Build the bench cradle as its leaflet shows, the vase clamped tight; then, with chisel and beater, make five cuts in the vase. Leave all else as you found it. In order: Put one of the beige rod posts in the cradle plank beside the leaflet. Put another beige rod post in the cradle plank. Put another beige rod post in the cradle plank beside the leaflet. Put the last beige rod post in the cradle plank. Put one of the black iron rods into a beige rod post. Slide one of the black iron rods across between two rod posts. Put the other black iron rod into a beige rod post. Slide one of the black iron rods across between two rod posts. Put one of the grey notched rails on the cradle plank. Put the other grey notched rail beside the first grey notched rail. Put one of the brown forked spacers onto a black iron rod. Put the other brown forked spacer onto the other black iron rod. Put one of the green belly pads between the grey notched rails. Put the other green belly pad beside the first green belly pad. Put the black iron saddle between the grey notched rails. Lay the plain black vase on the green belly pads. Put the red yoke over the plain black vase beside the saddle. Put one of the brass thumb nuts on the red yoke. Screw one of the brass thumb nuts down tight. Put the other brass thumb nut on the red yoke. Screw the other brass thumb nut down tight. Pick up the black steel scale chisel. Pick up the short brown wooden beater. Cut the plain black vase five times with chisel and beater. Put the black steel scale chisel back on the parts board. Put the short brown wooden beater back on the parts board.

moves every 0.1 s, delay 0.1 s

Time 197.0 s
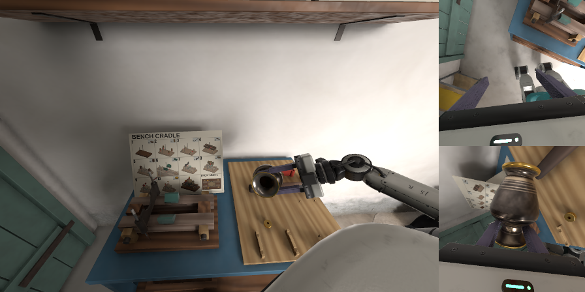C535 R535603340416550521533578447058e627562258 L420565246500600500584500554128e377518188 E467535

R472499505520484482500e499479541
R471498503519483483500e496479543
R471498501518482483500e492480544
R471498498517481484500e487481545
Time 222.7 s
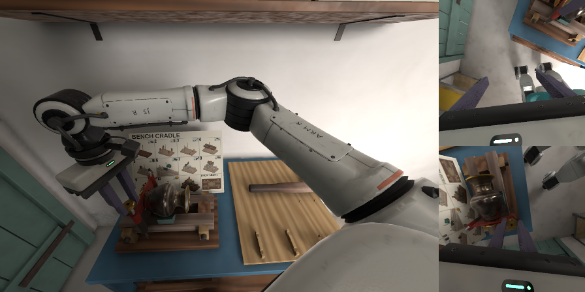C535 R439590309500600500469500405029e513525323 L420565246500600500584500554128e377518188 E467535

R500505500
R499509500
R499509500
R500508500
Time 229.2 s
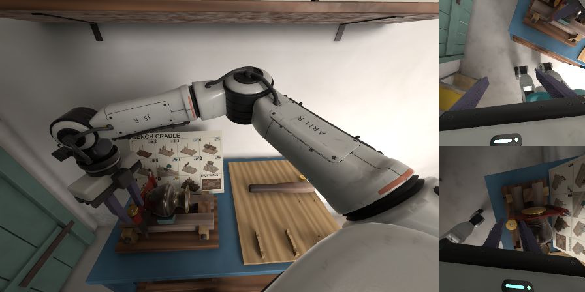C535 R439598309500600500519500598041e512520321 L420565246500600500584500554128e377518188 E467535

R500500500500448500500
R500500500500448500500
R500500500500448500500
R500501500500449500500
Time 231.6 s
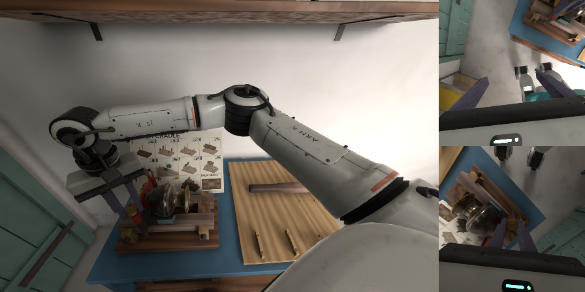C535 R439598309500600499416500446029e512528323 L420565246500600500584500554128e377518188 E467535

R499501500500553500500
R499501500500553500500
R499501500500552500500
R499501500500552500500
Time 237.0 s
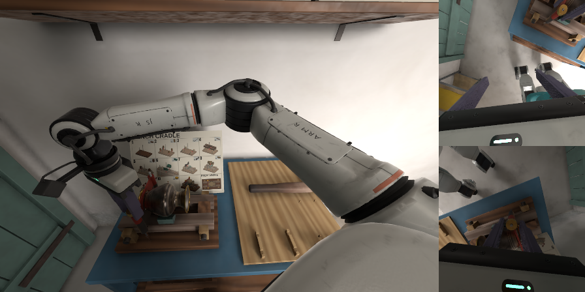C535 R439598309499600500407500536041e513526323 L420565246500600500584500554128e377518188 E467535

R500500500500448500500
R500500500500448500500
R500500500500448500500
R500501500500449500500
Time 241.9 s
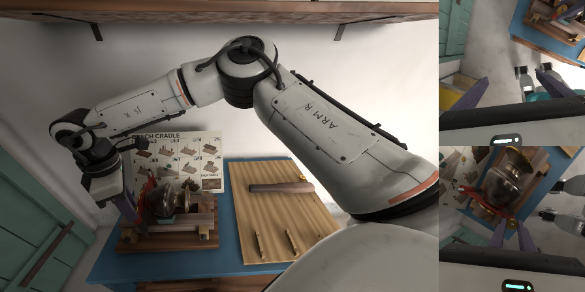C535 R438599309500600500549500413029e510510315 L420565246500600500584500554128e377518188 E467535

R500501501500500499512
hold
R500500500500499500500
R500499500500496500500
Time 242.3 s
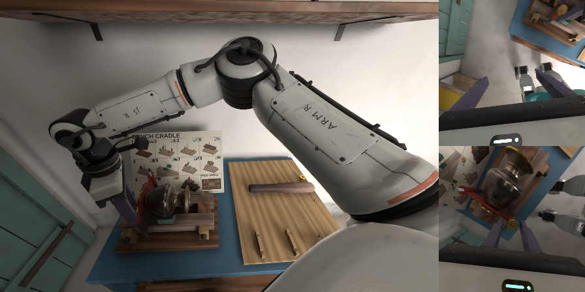C535 R439599309501600500549499413044e510510315 L420565246500600500584500554128e377518188 E467535

R500499500500477500500
R500500500500458500500
R500501500500450500500
R500500500500448500500
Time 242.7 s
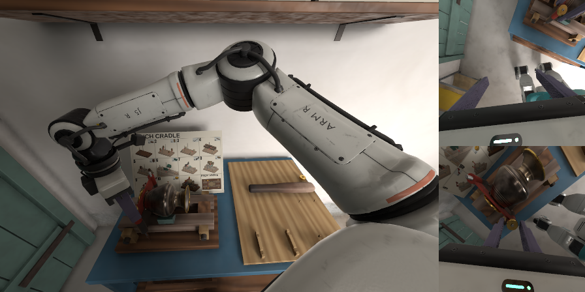C535 R438599309501600500575499434041e510512316 L420565246500600500584500554128e377518188 E467535

R500500500500448501500
R500500500500448500500
R500500500500448500500
R500500500500448500500
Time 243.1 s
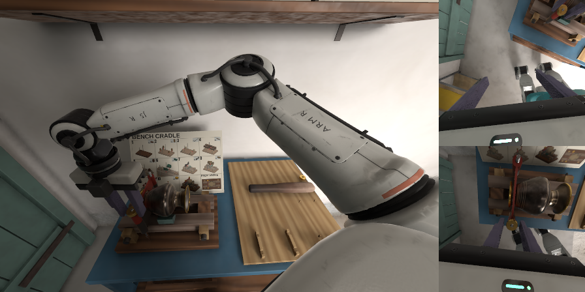C535 R439599309500600500600500508041e511516319 L420565246500600500584500554128e377518188 E467535

R500500500500449500500
R500500500500449500500
R500500500500448500500
R500500500500448500500
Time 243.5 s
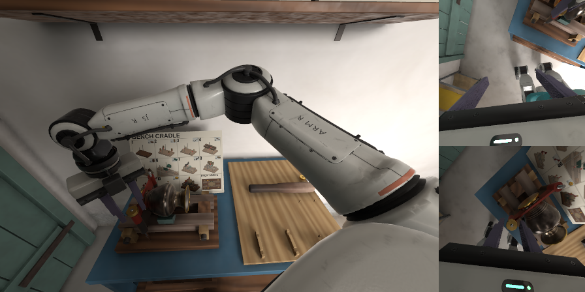C535 R439599309500600500564500577041e512520321 L420565246500600500584500554128e377518188 E467535

R500500500500448500500e499504501
R499501500500448500500
R500500500500448500500
R500500500500448500500
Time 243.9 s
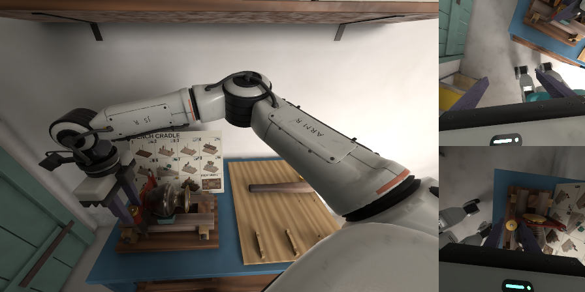C535 R438599309500600500489500599041e512522322 L420565246500600500584500554128e377518188 E467535

R500500500500448500500
R500500500500449499500
R500500500500449500500
R500500499499448500500
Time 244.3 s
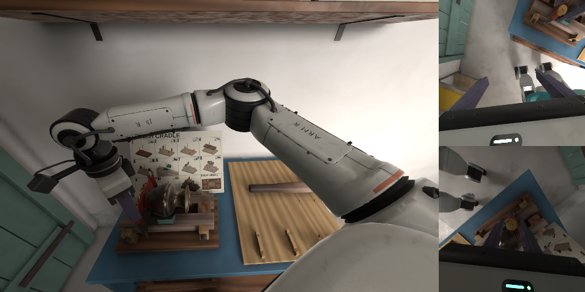C535 R439599309500600500421500562041e512525322 L420565246500600500584500554128e377518188 E467535

R500500500500448500500
R500500500500448500500
R500500500500448499500
R500501500500448500500e500501500
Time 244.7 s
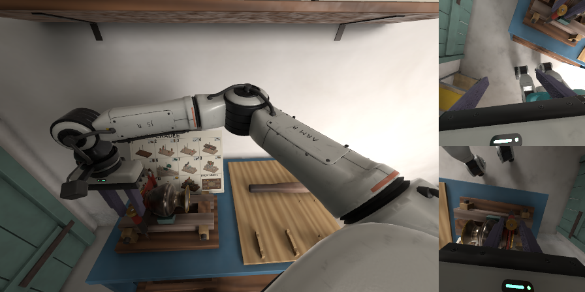C535 R439599309500600499401500486041e512528323 L420565246500600500584500554128e377518188 E467535

R500500500500448500500
R500499501501448500500
R500500500500448500500
R500500500500452500500
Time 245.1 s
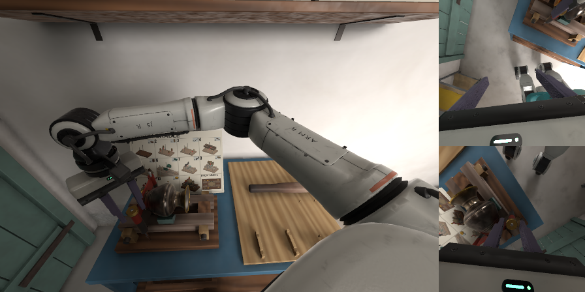C535 R438599309500600500441500419041e512529323 L420565246500600500584500554128e377518188 E467535

R500500500500471500500
R500501500500490500500
hold
R500500500500500500460
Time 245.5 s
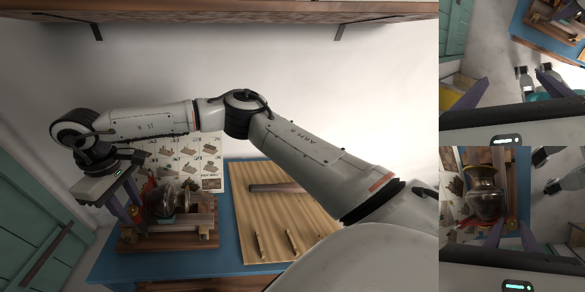C535 R439599309500600499483499401041e512530323 L420565246500600500584500554128e377518188 E467535

hold
hold
hold
hold
hold
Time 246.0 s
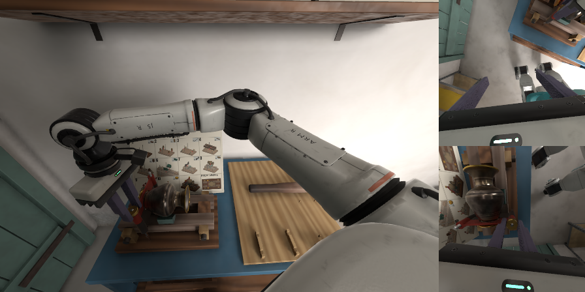C535 R439599309500600499484499401029e512530323 L420565246500600500584500554128e377518188 E467535

R500500500500504500500
R500500500500523500500
R500500500500542500500
R500500500500550500500
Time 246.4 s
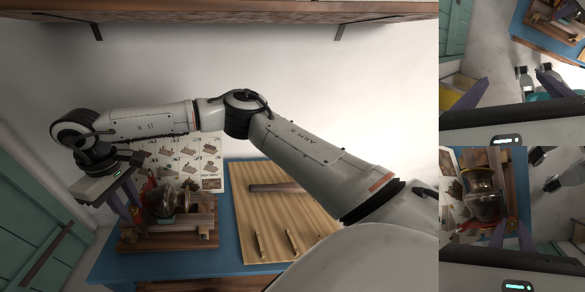C535 R439599309500600499469500405029e512530323 L420565246500600500584500554128e377518188 E467535

R500500500500552500500
R500500500500552500500e500493499
R500500499500552500500
R500500499500552500500
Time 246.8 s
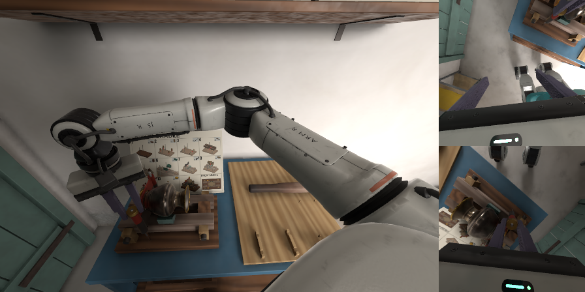C535 R439599309500600499411500455029e512528323 L420565246500600500584500554128e377518188 E467535

R499500499500552500500
R499500499500552500500
R499500499500552500500
R499500499500551500500
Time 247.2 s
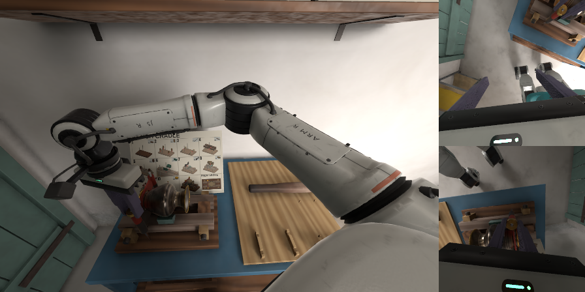C535 R439599309500600500403500523029e512527323 L420565246500600500584500554128e377518188 E467535

R499500499500551500500
R498500500500552500500e499492497
R498500500500552500500
R498500500500552501500
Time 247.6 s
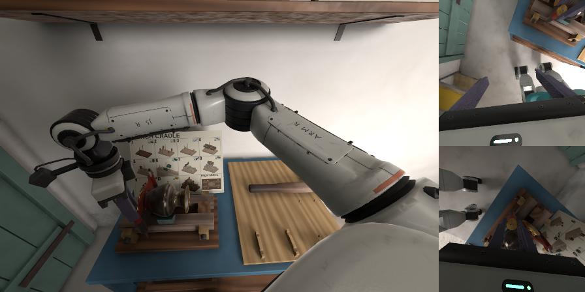C535 R439599309500600500448500586029e512524322 L420565246500600500584500554128e377518188 E467535

R498500500500552501500
R498500500500552501500
R498500500500552500500
R498500501500553500500
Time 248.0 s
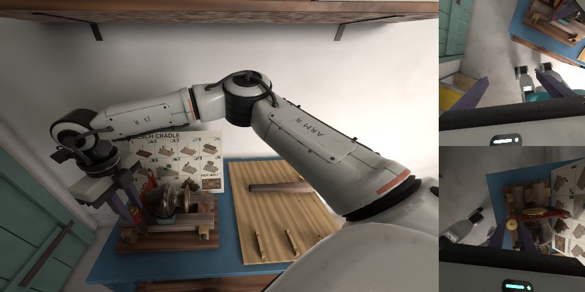C535 R439599309500600500525500597029e512521321 L420565246500600500584500554128e377518188 E467535

R498500501501553501500e499490496
R499500501501552500500
R499501501501552500500
R499501501500553500500
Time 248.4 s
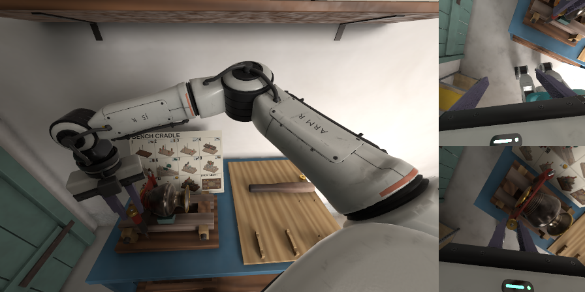C535 R439599309500600500591500541030e512518320 L420565246500600500584500554128e377518188 E467535

R499500500500553501500
R499500500500553500500
R499500500500553500500
R499500500500553500500e497488493
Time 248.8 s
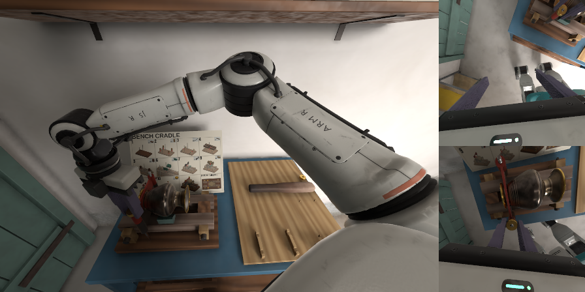C535 R439599309500600500593500463030e511514318 L420565246500600500584500554128e377518188 E467535

R499500500500549500500
R500500501500531500500
R500500501
hold
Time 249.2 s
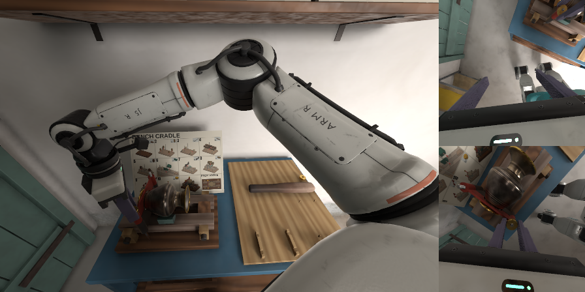C535 R439599309500600500551500414029e510511316 L420565246500600500584500554128e377518188 E467535

hold
R500500501500501500514
R500500501500501500512
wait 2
R500500500500496499500
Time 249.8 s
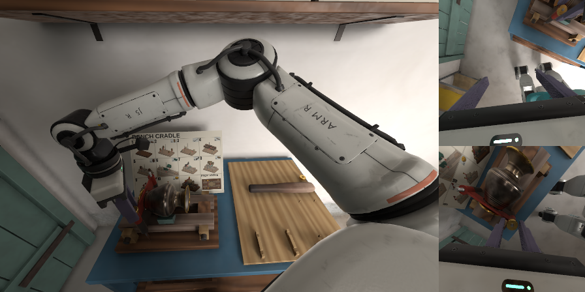C535 R439599309500600500549500413037e510511316 L420565246500600500584500554128e377518188 E467535

R500500499500478500500
R500501499500459500500
R500500500500450500500
R500500500500448500500
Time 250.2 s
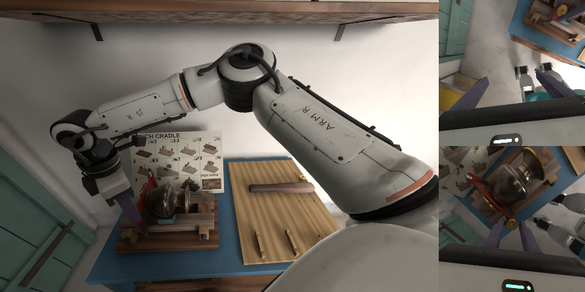C535 R439599309500600500575500434041e511513317 L420565246500600500584500554128e377518188 E467535

R500500500500448500500
R500500500500448500500
R500500500500448500500
R500500500500449500500
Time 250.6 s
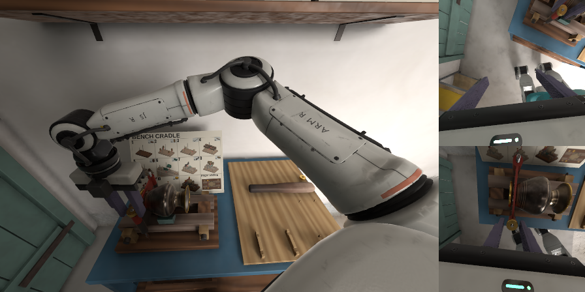C535 R439599309500600500600500508041e511517319 L420565246500600500584500554128e377518188 E467535

R500500500500449500500
R500500500500448500500
R500501500500448500500
R500500500500448500500
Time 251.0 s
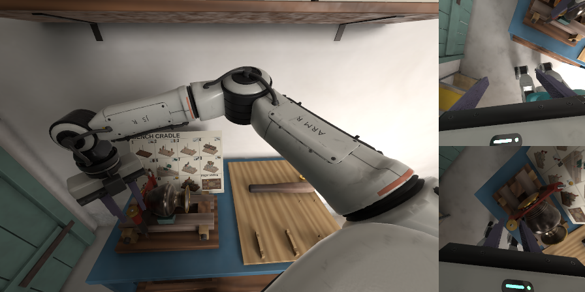C535 R439599309500600500564500577041e512521321 L420565246500600500584500554128e377518188 E467535

R500500500500448500500
R500500500499452500500e501502501
R500500500500471500500
R499500500500490500500
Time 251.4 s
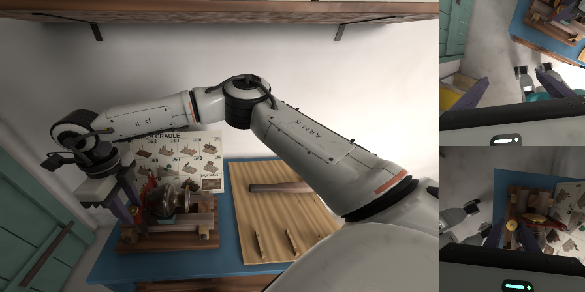C535 R439599309500600500492500600041e512523322 L420565246500600500584500554128e377518188 E467535

hold
R500500500500500500460
hold
hold
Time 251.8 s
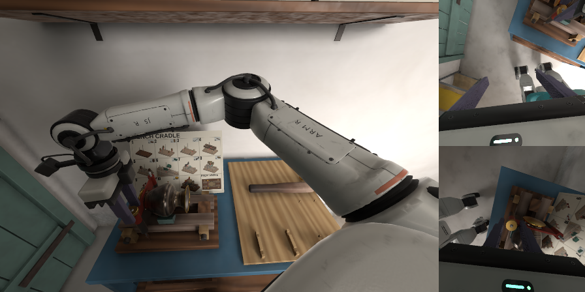C535 R439599309500600500483500599041e512523322 L420565246500600500584500554128e377518188 E467535

hold
hold
hold
R500500500500504500500
R500500500500523500500
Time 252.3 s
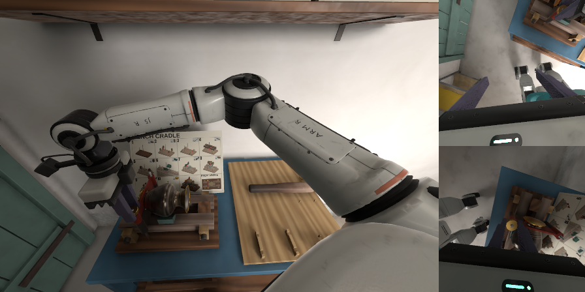C535 R439599309500600500483500599029e512523322 L420565246500600500584500554128e377518188 E467535

R500500500500543500500
R500500500500551500500
R500500500500552500500
R500500500500553500500
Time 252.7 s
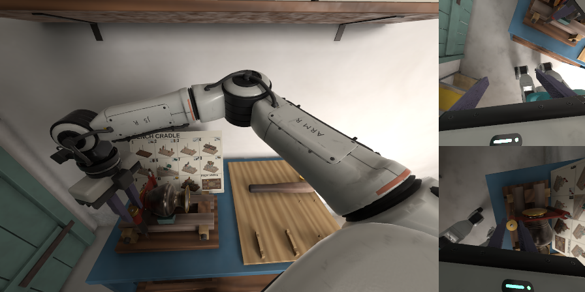C535 R439599309500600500535500594030e512521321 L420565246500600500584500554128e377518188 E467535

R500500500500553500500
R500500500500553500500
R500500500501552500500
R500500500501552500500
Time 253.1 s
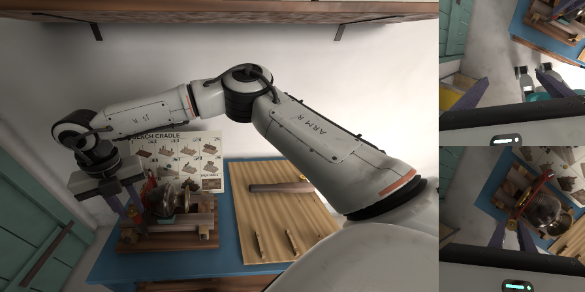C535 R439599309500600499592500540030e512519320 L420565246500600500584500554128e377518188 E467535

R500500499500553500500
R499500500499553500500e498489494
R499500500500553500500
R499500500500553500500
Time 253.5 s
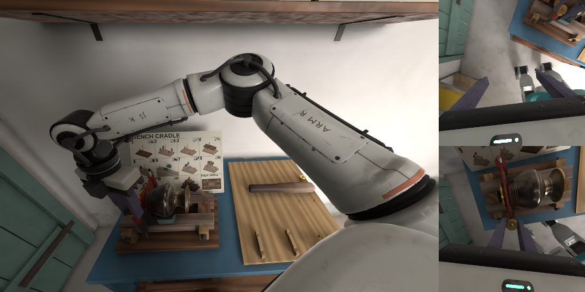C535 R439599309500600500593500463030e511514318 L420565246500600500584500554128e377518188 E467535

R499500500500549500500
R500500501500531500500
hold
hold
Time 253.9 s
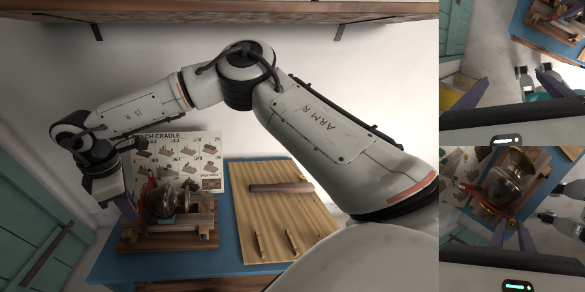C535 R439599309500600500553500415030e510511316 L420565246500600500584500554128e377518188 E467535

hold
R499500500500501500515
R499500500500501500512
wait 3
R500500500
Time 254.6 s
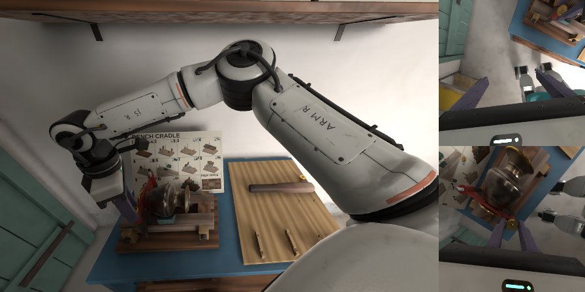C535 R438599309500600500550500413041e510511316 L420565246500600500584500554128e377518188 E467535

hold
hold
R501488500
R502475501500500500503
R510466504500502500500
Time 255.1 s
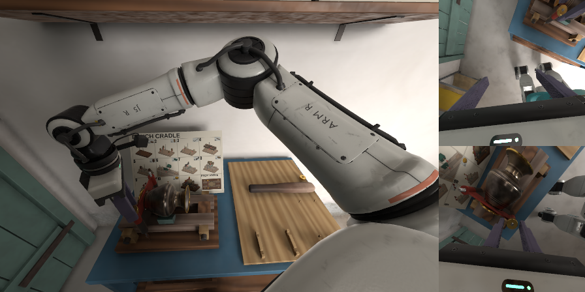C535 R439596309500600500549499413041e511510316 L420565246500600500584500554128e377518188 E467535

R521466509500504500506
R534482515500505500500
R544502519500507500500
R548513521500508500500
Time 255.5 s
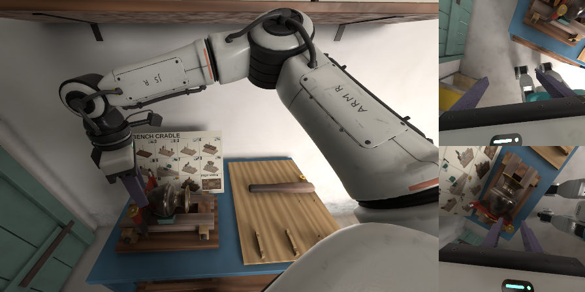C535 R450586314500600500543500410047e521503318 L420565246500600500584500554128e377518188 E467535

R549515522500508499503
R548514522500508499500
R547514521499508499500
R548514521500508499500
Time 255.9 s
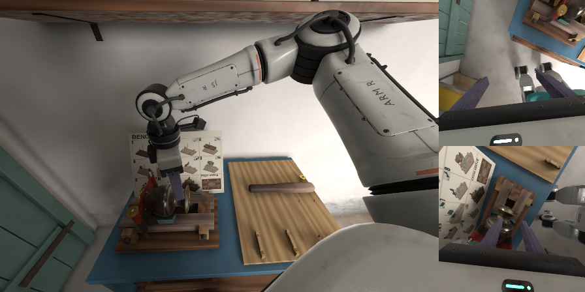C535 R469591323500600500533500406050e541502325 L420565246500600500584500554128e377518188 E467535

R548514521500508500500
R548515520500508500500
R548515521500508499503
R547514521500508499500
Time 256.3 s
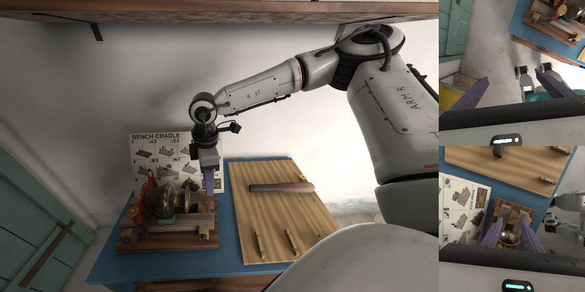C535 R493599333499600500520500402050e562506327 L420565246500600500584500554128e377518188 E467535

R547514521500507499500e546527498
R548514521500508499500e548539497
R548515521500508499500e546536492
R548515521500508499500e540532488
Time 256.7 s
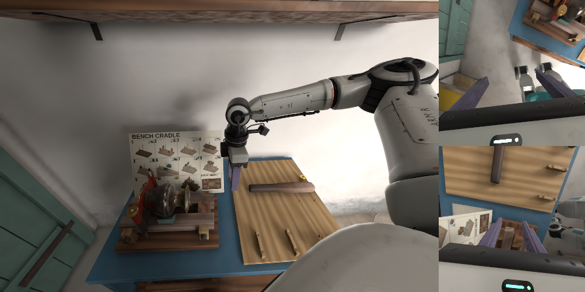C535 R512604341499600499509500400053e583517325 L420565246500600500584500554128e377518188 E467535

R548514521501508499500e537528484
R548514522501508499500e533525482
R547514522500508500500
R547515521500508500500
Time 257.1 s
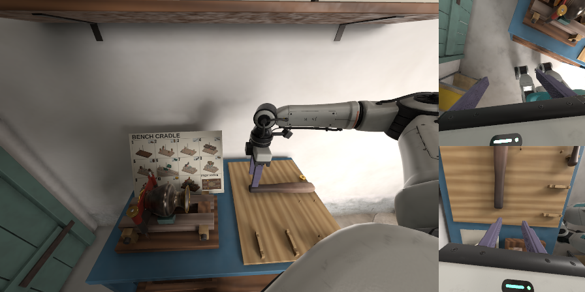C535 R536612352500600500495500400053e600531318 L420565246500600500584500554128e377518188 E467535

R548515521500508499500
R548514521500508499500
R547514521501508499500
R547514522501508499500
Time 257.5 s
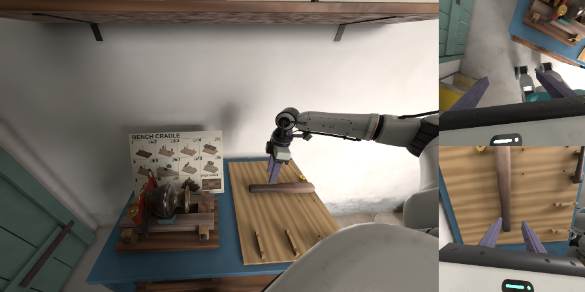C535 R558618361500600499483499402053e610537310 L420566246500600500584500554128e377518188 E467535

R548515521500508499500
R547515521500508500500
R547514521501508500500
R548514522501508499500
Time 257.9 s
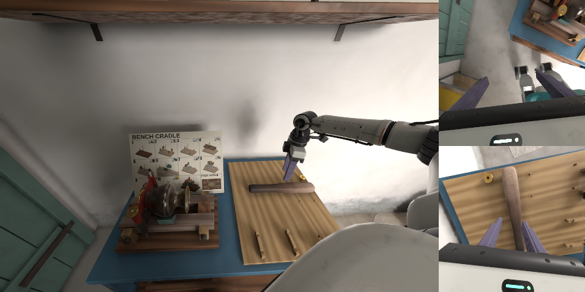C535 R579625370500600499471499404053e613540306 L420565246500600500584500554128e377518188 E467535

R547514522501508499500
R546514521501507500500
R543513519501507500500
R534510516501506499500
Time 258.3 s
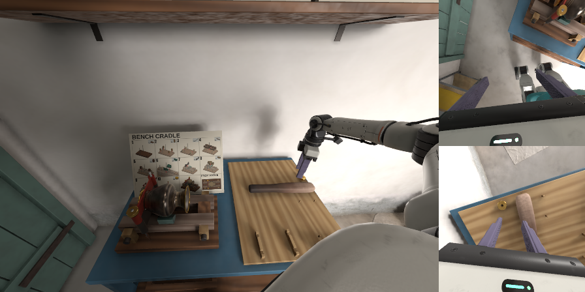C535 R600631379499600499460499409053e612540308 L420565246500600500584500554128e377518188 E467535

R524507512501504499500
R512504506
hold
hold
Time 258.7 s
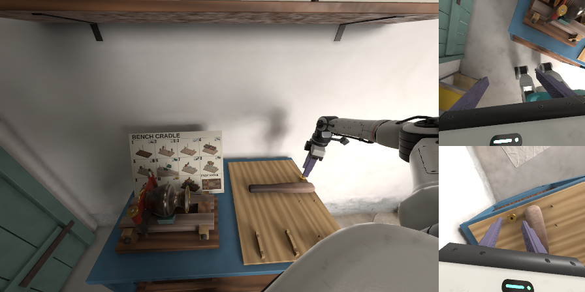C535 R609634383500600500455500411053e608541312 L420565246500600500584500554128e377518188 E467535

hold
R500508501499501500500
R500516501
R500521501
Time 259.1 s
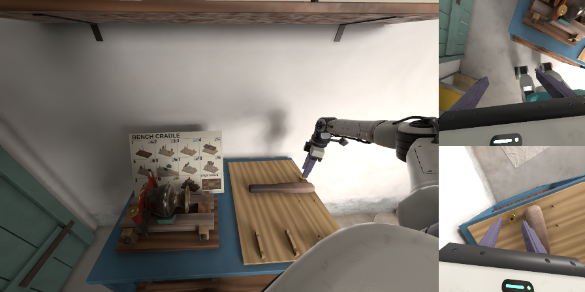C535 R609636383500600499454499411053e607541313 L420565246500600500584500554128e377518188 E467535

R501522500
R500520500
R500515500
R500508500
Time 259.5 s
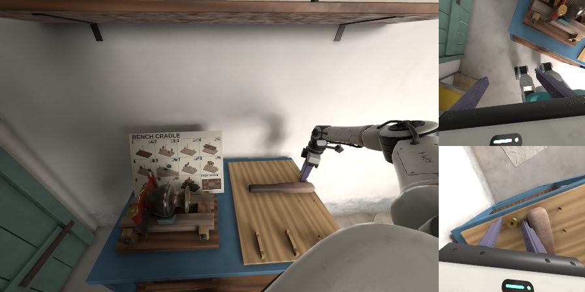C535 R609645383500600499454499411053e603544316 L420565246500600500584500554128e377518188 E467535

hold
hold
R500500500500500500460
R500500500500500500460
R500500500500500500460
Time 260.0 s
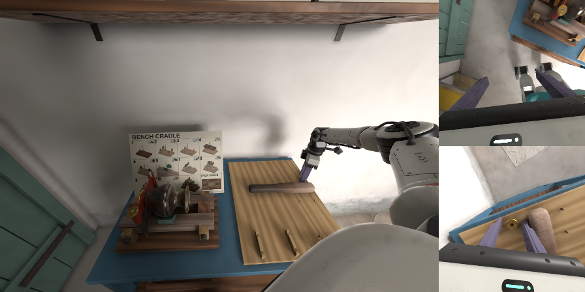C535 R609646383500600499454499411053e603545317 L420565246500600500584500554128e377518188 E467535

hold
R500500500500500500464
hold
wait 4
R499488500
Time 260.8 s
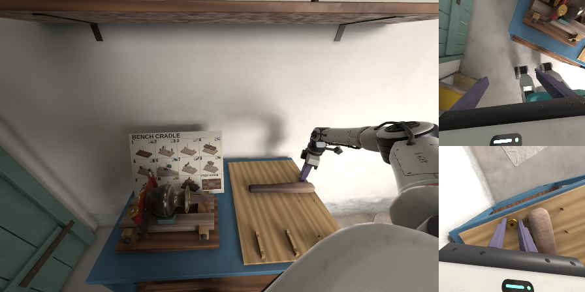C535 R609646383500600499454499411029e603545317 L420565246500600500584500554128e377518188 E467535

R497477499500497500500
R486479496500486500500
R475486494500475500500
R470489494500471500500
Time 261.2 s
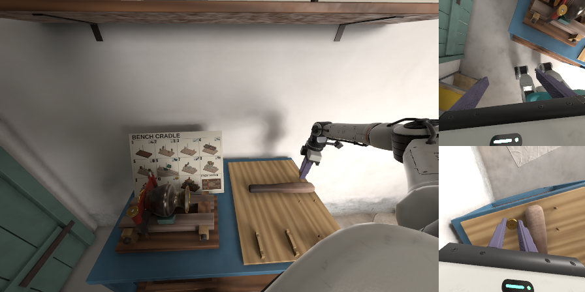C535 R605639382500600500468500405029e606542314 L420565246500600500584500554128e377518188 E467535

R470490493500470500500
R469490493500470500500
R470490492499470500500
R469490493499470500500
